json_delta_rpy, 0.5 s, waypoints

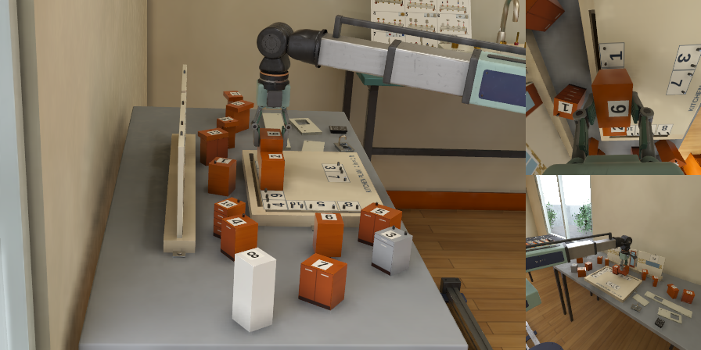R 731 -265 83, 0 0 -100, -100 -1 0, 49. Camera 896 1551 717, -8 -93 -37, -100 6 5

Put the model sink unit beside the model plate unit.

{"arm": {"position": {"x": 0.3, "y": 5.5, "z": -27.2}, "grip": 0.41}}
